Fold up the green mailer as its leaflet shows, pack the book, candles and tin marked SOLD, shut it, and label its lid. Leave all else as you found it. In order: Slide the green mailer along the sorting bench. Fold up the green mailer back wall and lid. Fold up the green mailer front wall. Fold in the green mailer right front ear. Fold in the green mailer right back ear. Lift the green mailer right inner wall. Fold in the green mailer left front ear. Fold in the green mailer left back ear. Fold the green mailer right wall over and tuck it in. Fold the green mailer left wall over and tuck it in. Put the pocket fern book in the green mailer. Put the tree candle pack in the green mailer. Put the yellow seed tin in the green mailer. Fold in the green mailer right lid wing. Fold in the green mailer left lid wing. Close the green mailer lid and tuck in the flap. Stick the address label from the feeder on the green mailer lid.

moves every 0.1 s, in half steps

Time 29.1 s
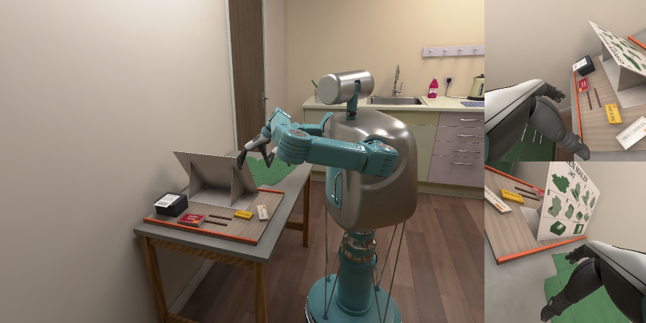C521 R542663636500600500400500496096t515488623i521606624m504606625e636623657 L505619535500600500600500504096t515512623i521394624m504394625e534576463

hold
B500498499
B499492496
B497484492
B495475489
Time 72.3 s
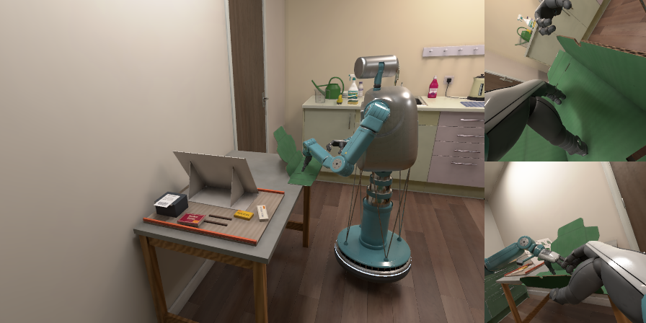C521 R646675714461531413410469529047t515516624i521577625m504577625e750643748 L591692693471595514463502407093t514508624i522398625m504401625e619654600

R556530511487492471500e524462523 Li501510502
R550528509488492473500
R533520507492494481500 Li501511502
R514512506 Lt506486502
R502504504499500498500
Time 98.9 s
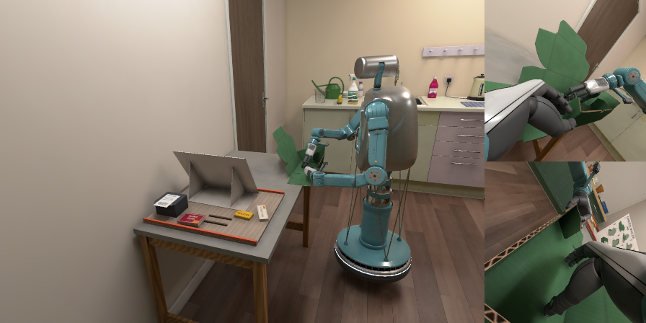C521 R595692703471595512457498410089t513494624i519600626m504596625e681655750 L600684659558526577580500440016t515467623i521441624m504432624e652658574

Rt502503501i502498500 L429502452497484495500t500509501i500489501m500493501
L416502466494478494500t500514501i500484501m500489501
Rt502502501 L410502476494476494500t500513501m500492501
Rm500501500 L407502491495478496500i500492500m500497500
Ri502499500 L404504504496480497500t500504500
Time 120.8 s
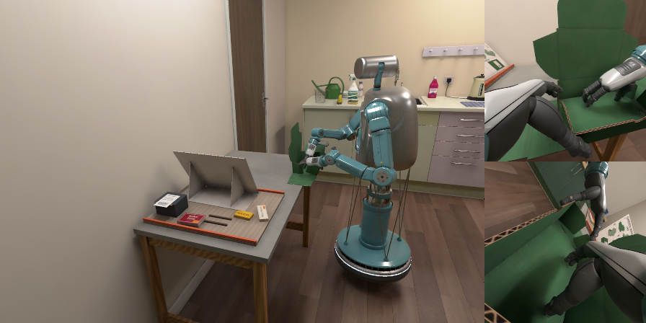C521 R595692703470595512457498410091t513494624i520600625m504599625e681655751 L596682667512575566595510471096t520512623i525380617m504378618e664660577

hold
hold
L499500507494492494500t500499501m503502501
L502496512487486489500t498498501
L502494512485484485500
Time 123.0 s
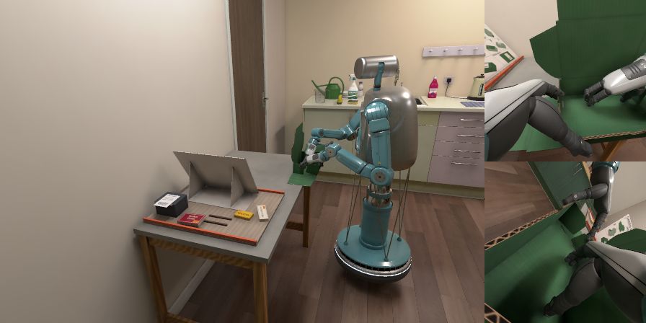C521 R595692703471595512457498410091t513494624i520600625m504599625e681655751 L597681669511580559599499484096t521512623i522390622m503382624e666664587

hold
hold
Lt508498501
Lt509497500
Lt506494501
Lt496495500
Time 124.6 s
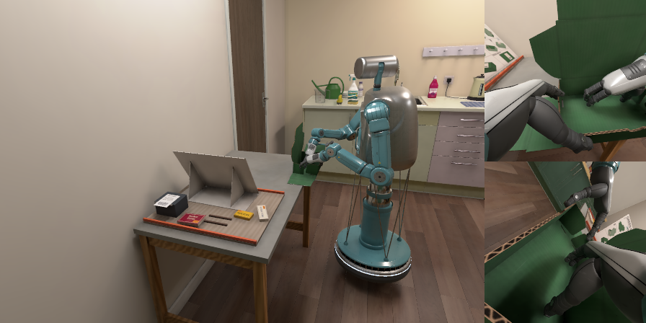C521 R595692703471595512457498410091t513494624i520600625m504599625e681655751 L597681669511580559599499484096t525506623i523389622m503382624e666664588

Lt501490501
Lt496496501
Lt494499501m506506502
Lt493500501i496496498
Lt494499500
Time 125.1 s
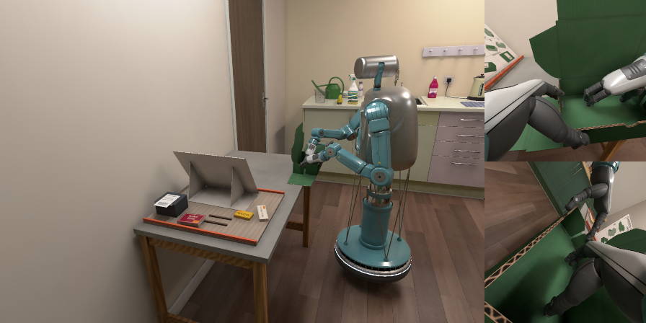C521 R595692703471595512457498410091t513494624i520600625m504599625e681655751 L597681669511580559599499484096t522499625i523389622m503382624e666664588

hold
hold
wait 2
Lt505495500
Lt508492500
Lt510489499
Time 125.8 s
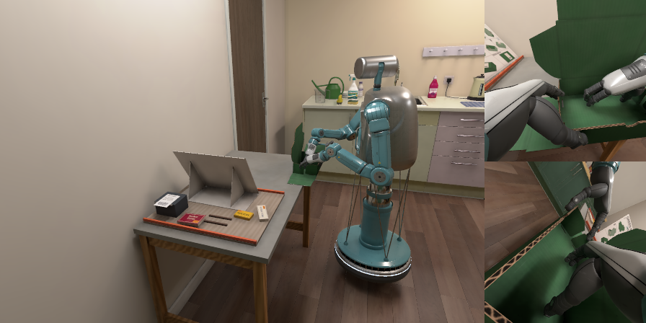C521 R595692703470595512457498410091t513494624i520600625m504599625e681655751 L597681669511580559599499484096t522497624i523389622m503381624e666664588

Lt509489499
Lt505493499
Lt501498501
hold
hold
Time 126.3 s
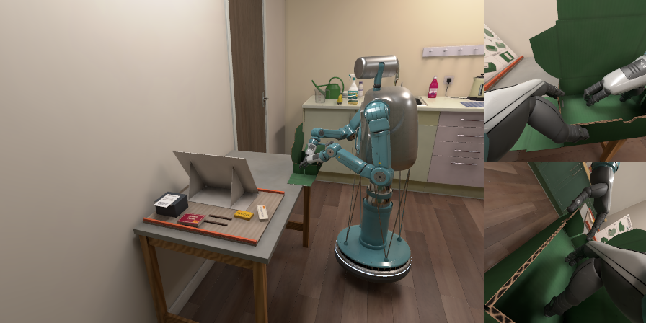C521 R595692703470595512457498410091t513494624i520600625m504599625e681655751 L597681669511580559599499484093t526493625i523389622m503381624e666664587

Lt494503500
Lt490504500
Lt488505499
Lt491503499
Lt498502500
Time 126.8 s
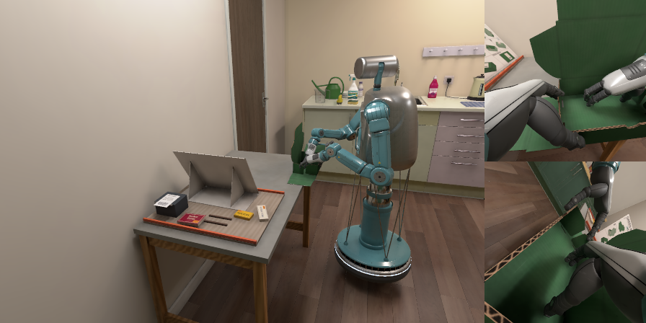C521 R595692703471595512457498410091t513494624i520600625m504599625e681655751 L597681669511580559599499484096t514499624i523389622m503381624e666664588

R501516506t503507501i501495501m500495500 Lt506499501
R501492506t503517502i501488501m500492500
R504460507t503528502i501480502m500488500
R508426511t502531499i500479501m500489500
R515410519t501524497i500484499m500490499
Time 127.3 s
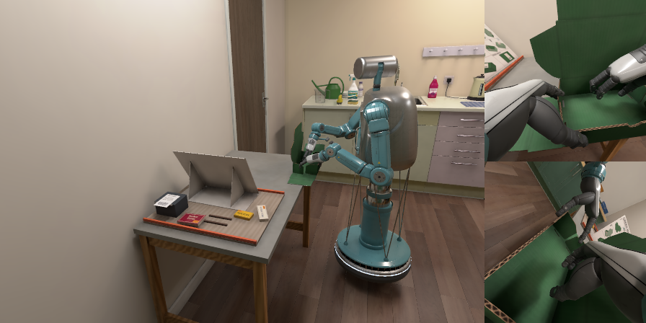C521 R597681705472595513457499410044t516523626i520579627m504586625e679653753 L597681669511580559599499484096t520499625i523388622m504381624e666664588

R517416523t500483498i501508498m500498500
R510452515t499481500i501508499m500497501
Rt499488500i501503500m500501501
R500500500t500500499i500497500m500498500
hold
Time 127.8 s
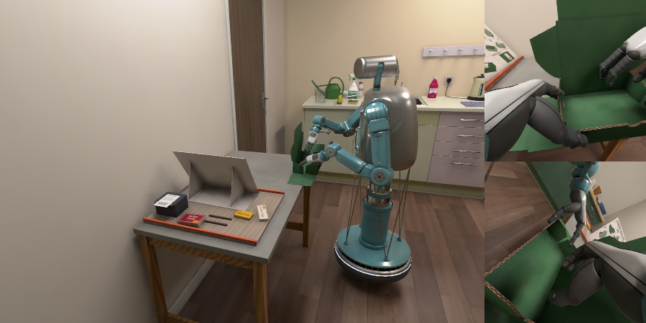C521 R598672708472595513457499410056t515512625i521582626m504583626e678650757 L597681669511580559599499484096t520499625i523388622m504381624e666664588

R501492502m500498500 L500500500500500500500
R506478508
R515468515494502501500
R524466523484508500500
R532470530474512498500
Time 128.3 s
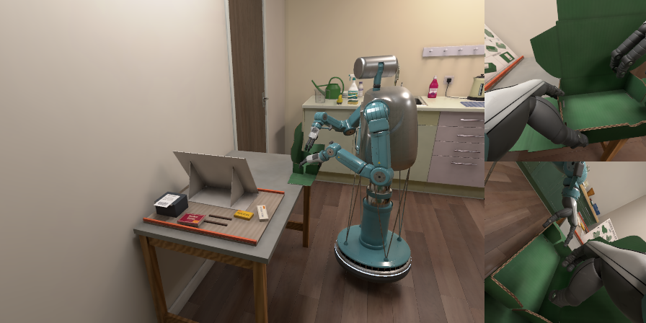C521 R602665712472596506454492412054t515512624i521582626m504581625e681649760 L597681669510580559599499484096t520499625i523388622m504381624e666664588

R536480533470514498500
R539488534467516497500
R540490536465516498500
R540490536465516498500
R541492535465516498500
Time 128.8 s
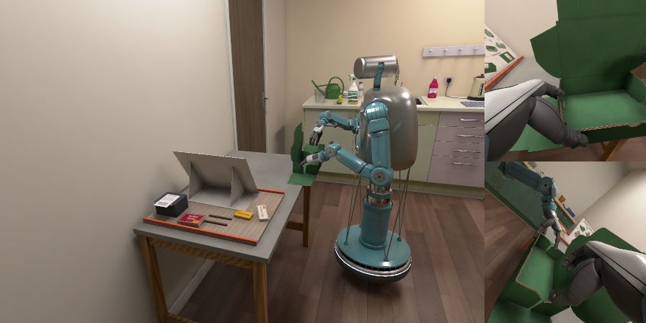C521 R613662720473594480441467426054t515512624i521582626m504581625e700649766 L597681669510580559599499484096t520500625i523388622m504381624e666664588

R541492535465516498500e579498499
R542492536467514497500e576498493
R542494536467514497500e572496491
R541494535465516498500
R541494535465516498500
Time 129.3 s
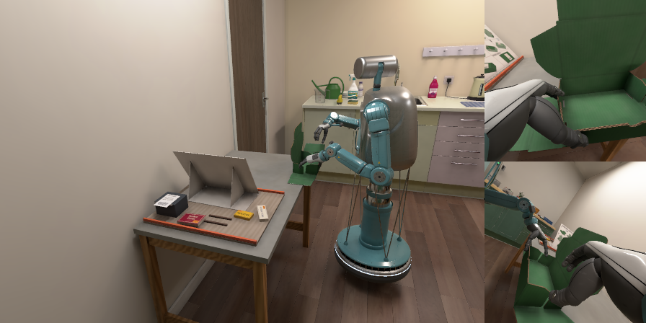C521 R623659728471585457432450446054t515512624i521582626m504581625e720648765 L597681669510580559599499484096t520500625i523388622m504381624e666663587

R541494535467516497500
R541494535467516497500
R540494533465516498500
R540498533465514498500
R538504532467514497500
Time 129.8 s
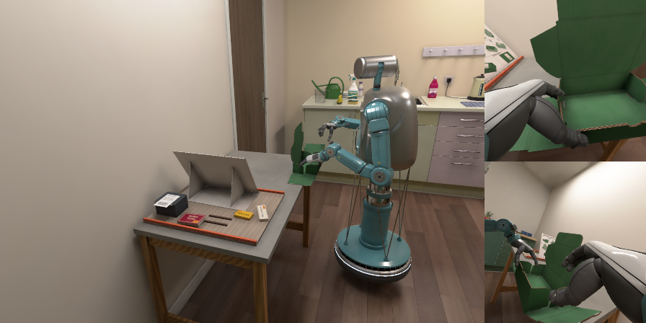C521 R635657737463567435425438478054t515512624i521582626m504581625e735648756 L597681669510580559599499484096t520500625i523388622m504381624e666663588

R533512532466514500500
R532524535465512503500
R532538538466512505500
R527550538464510506500
R523558538464510506500
